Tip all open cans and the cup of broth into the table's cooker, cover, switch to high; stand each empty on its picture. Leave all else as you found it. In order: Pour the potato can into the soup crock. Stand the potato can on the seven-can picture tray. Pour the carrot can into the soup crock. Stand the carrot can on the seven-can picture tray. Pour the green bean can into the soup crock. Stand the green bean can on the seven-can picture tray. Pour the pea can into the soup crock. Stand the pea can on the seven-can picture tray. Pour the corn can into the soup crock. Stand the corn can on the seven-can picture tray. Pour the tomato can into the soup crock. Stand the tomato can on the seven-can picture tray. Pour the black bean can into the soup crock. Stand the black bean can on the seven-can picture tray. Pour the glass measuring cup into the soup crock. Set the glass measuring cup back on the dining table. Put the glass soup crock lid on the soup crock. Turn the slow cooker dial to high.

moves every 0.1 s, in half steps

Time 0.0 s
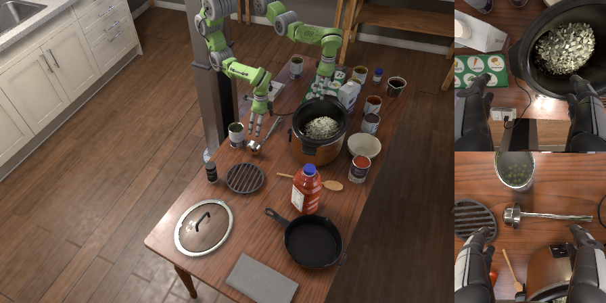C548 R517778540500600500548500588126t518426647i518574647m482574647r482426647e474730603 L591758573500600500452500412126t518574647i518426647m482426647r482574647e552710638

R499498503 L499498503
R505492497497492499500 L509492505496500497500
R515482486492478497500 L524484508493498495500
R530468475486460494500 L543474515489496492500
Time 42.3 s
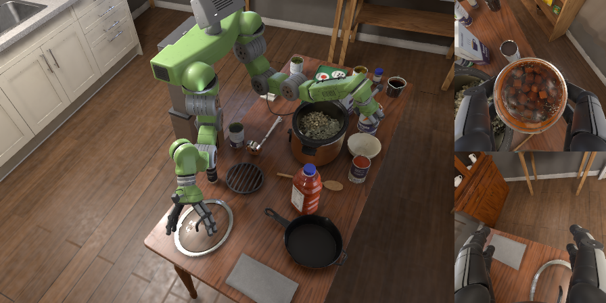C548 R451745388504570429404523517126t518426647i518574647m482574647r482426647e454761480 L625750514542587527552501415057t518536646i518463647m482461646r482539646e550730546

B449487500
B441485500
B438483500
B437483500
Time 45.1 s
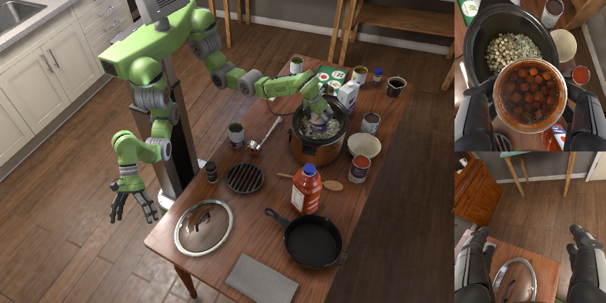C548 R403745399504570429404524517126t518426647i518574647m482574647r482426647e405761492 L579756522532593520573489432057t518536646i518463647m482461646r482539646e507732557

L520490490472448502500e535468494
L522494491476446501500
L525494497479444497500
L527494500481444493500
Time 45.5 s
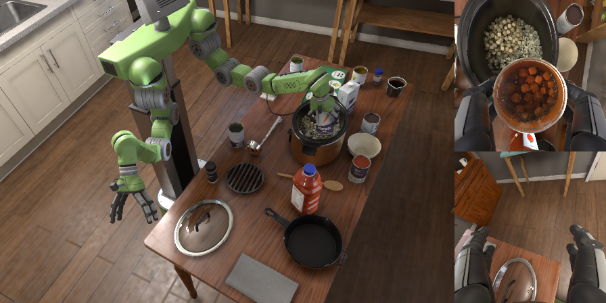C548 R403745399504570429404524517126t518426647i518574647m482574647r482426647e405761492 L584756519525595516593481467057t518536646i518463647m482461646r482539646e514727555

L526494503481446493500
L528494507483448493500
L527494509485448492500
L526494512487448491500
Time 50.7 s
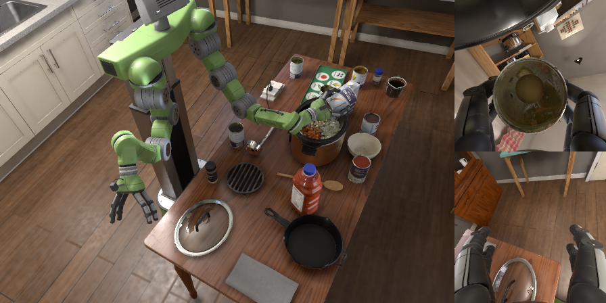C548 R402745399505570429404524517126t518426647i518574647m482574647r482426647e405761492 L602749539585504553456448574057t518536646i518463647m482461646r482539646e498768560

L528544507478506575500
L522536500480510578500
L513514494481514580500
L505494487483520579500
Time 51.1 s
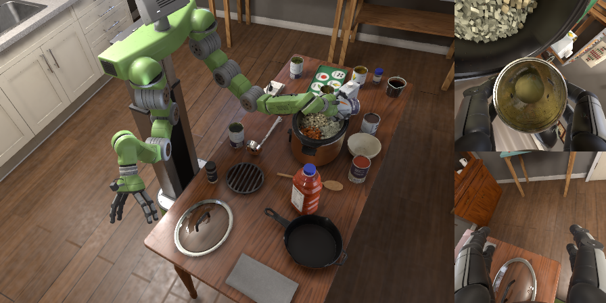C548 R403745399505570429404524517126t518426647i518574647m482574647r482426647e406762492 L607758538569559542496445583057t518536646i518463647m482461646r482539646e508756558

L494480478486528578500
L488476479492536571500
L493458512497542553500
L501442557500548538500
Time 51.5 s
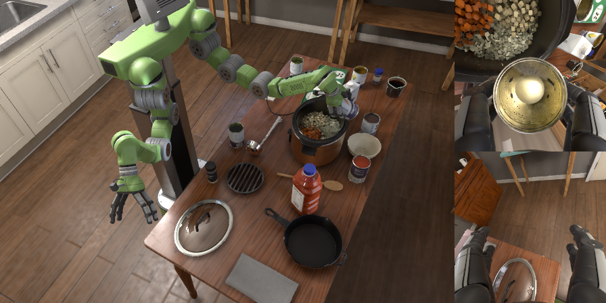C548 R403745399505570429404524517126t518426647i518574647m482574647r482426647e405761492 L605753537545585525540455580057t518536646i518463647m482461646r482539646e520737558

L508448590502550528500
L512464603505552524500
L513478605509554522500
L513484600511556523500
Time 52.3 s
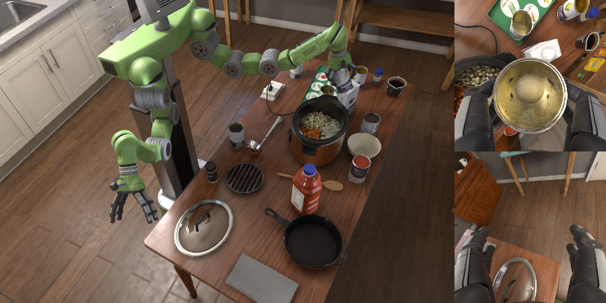C548 R403745399505570429404524517126t518426647i518574647m482574647r482426647e405761492 L610745575526596513594472519057t518536646i518463647m482461646r482539646e530726583

L511502601525550519500
Re502502499 L511506606528548517500e503468539
L512512608532544516500
L511518610533542513500
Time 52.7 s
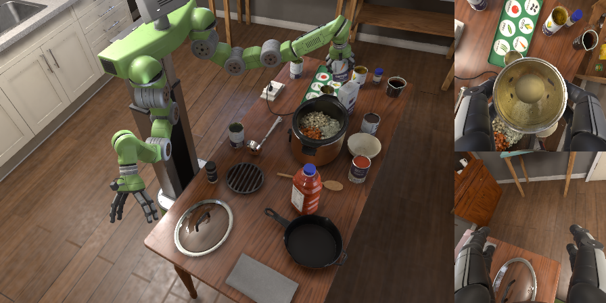C548 R403745400505570428404524517126t518426647i518574647m482574647r482426647e405762492 L613747597520595525597484482057t518536646i518463647m482461646r482539646e531720592

L510528613532536511500
L511536615531532509500
L513550614529526506500
L510566608527520505500
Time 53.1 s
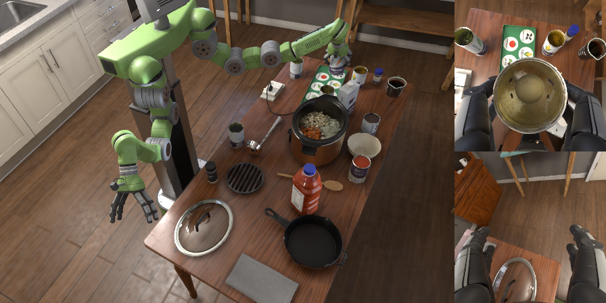C548 R403745400505570429404524517126t518426647i518574647m482574647r482426647e405762492 L616755621521589540591497459057t518536646i518463647m482461646r482539646e531725599

L509586593519516502500
L506602573511512499500
L503616543
L500616518
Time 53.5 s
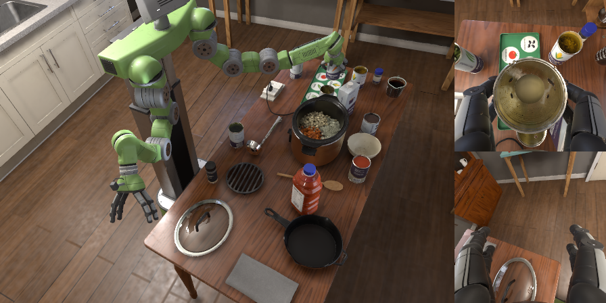C548 R403745400505570428404524517126t518426647i518574647m482574647r482426647e405762492 L618774634523587544588501453057t518536646i518463647m482461646r482539646e529739605

L498600501
L496576497
L498540496
L497514499
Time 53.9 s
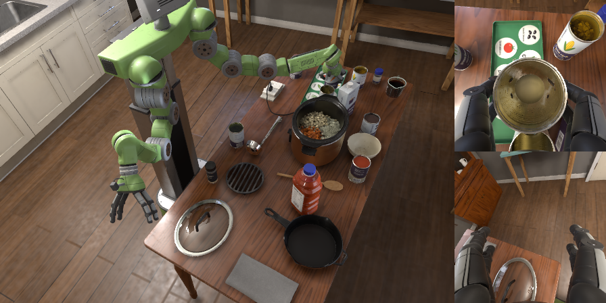C548 R403745400504570428404524517126t518426647i518574647m482574647r482426647e405762492 L618790634523587544588500453057t518536646i518463647m482461646r482539646e527747605

hold
hold
hold
L497498499500502500500
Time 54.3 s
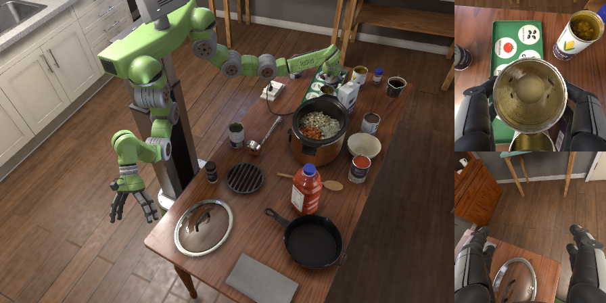C548 R403745400504570428404524517126t518426647i518574647m482574647r482426647e405762492 L618790634524587544588500453057t518536646i518463647m482461646r482539646e527747605

L497508499
L496524497
L494540496
L494550496
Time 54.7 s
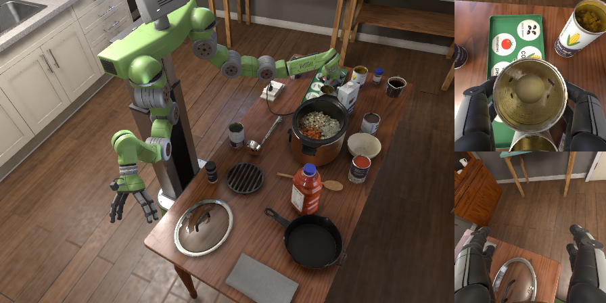C548 R403745400504570428404524517126t518426647i518574647m482574647r482426647e405762492 L617795634524587544588500452057t518536646i518463647m482461646r482539646e526749605

L496548497
L497540499499502498500
L498528501
L496518502
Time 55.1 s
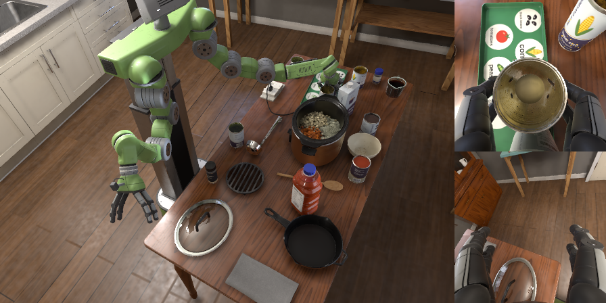C548 R403745400504570428404524517126t518426647i518574647m482574647r482426647e405762492 L617804633524587543588500452057t518536646i518463647m482461646r482539646e525752605

L498508501
hold
hold
hold
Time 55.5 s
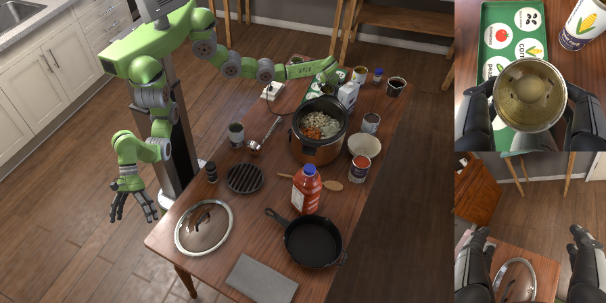C548 R403745400504570428404524517126t518426647i518574647m482574647r482426647e405762492 L617805633525587543588499452057t518536646i518463647m482461646r482539646e525753605

Lt500485497i500521495m500521496r500479496
Lt500494499i500508499m500508499r500492499
Lt500501500i500499500m500499500r500501500
Li500499500m500499500r500501500
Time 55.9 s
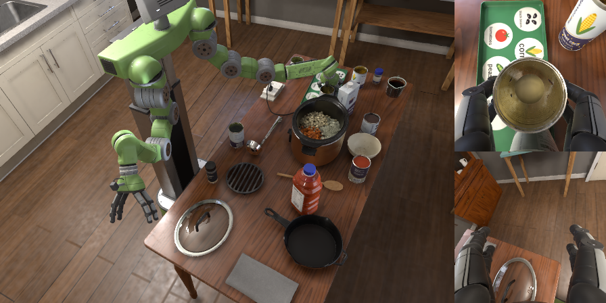C548 R403745400504570428404524517126t518426647i518574647m482574647r482426647e406762492 L617805633525587543588499452060t519538646i518461647m482459646r482540646e525753605

Lt500502500i500499500m500499500r500502500
Lt500502500i500498500m500498500r500502500
Lt500506500i500495500m500495500r500505500
Lt500511500i500489500m500490500r500510500
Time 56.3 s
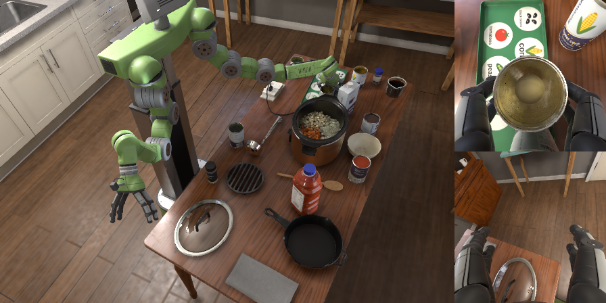C548 R403745400504570428404524517126t518426647i518574647m482574647r482426647e405762492 L617805633524587543588499452068t519542646i518458647m482456646r482544646e525753605

Lt500513500i500487500m500488500r500512500
Lm500492500r500508500
hold
Li500499500
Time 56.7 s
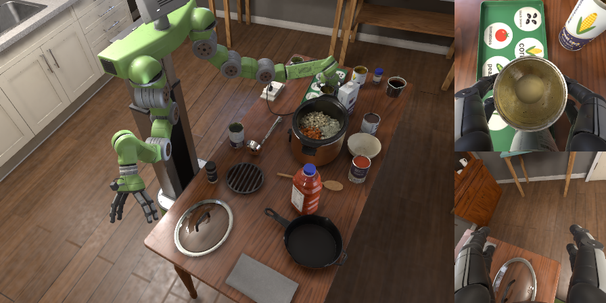C548 R403745400504570428404524517126t518426647i518574647m482574647r482426647e405762492 L617805633525587543588499452090t519553646i518447647m482447647r482553647e525753605

hold
hold
L497498499
L495490494
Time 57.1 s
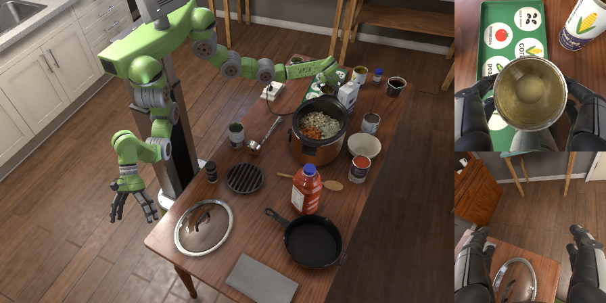C548 R403745400504570428404524517126t518426647i518574647m482574647r482426647e405762492 L617805633525587543588499452090t519553646i518447647m482447647r482553647e525753605

L491480486
L483462473
L476442460
L470416457504500498500
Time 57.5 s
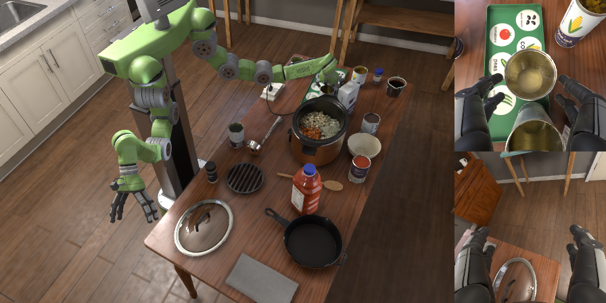C548 R403745400504570428404524517126t518426647i518574647m482574647r482426647e405762492 L614796627525586543587499451090t519553646i518447647m482446647r482553647e522754603

L466396461508500498500
L451396490512498497500
L439408525514498493500
L429444565518498491500
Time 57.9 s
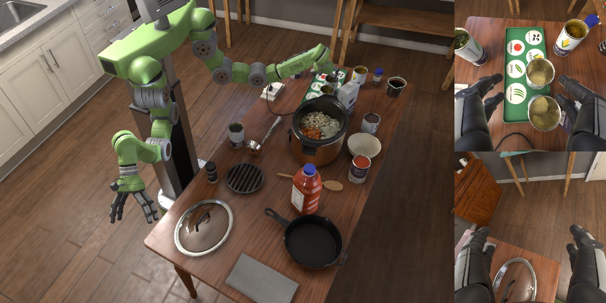C548 R403745399504570429404524517126t518426647i518574647m482574647r482426647e406762492 L604776627530581550587498451090t519553646i518447647m482446646r482553647e515754600

L426478591519498493500
L427506606521498492500
L430518609521498492500
L433528610521498492500
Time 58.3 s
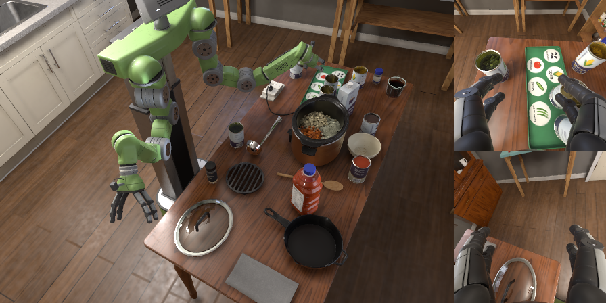C548 R403745400504570428404524517126t518426647i518574647m482574647r482426647e406762492 L590777649535572561587499451090t519553646i518447647m482446646r482553647e501765606

L435528609519498493500
L435526605514498493500
L436518597509498496500
L443510581
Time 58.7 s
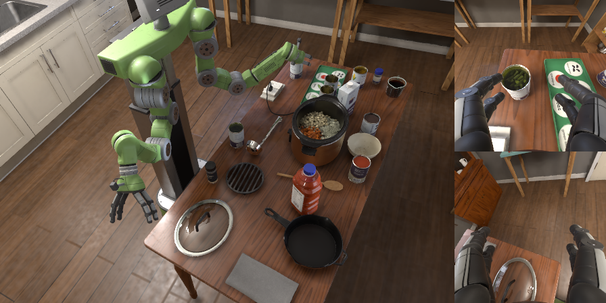C548 R403745400505570429404524517126t518426647i518574647m482574647r482426647e406762492 L577782670537565567588500452090t519553646i518447647m482446646r482553647e488774611

L458500560
L474498534
hold
hold
